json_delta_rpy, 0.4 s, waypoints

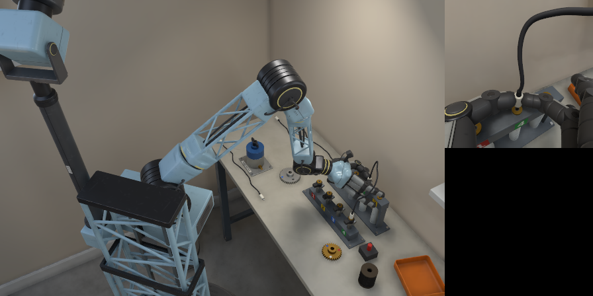R 509 -626 185, 27 -88 -38, -95 -31 3, 6, tips 0 -16 157, 30 95 177, 0 13 159, -30 95 177. Base. Camera -743 -604 1523, 65 31 -70, 36 -93 -7

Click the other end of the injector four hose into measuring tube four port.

{"arm": {"position": {"x": 0.0, "y": 0.9, "z": -11.5}, "grip": 0.00, "thumb": {"thumb_x": 0.0, "thumb_y": 21.9, "thumb_z": -15.1}, "index": {"index_x": 0.0, "index_y": 0.5, "index_z": -0.2}, "middle": {"middle_x": 0.0, "middle_y": -32.3, "middle_z": -22.9}, "ring": {"ring_x": 0.0, "ring_y": 0.5, "ring_z": -0.1}}, "base": {"forward": -0.1, "left": 0.0, "turn_left": 0.0}}
